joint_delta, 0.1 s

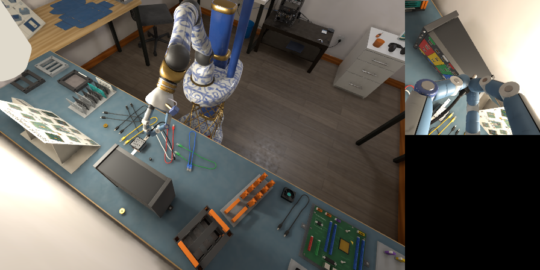R joints 10 25 36 70 140 -51 -81, 707 96 417, 70 -7 -71, 26 -90 35, 3, tips 0 -13 145, 2 1 141, -11 7 146. Torso joints 515. Base. Camera 946 373 953, -49 -18 -85, -44 89 7

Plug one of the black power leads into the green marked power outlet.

R513489472602463581574497t499508496i503501501m508490494
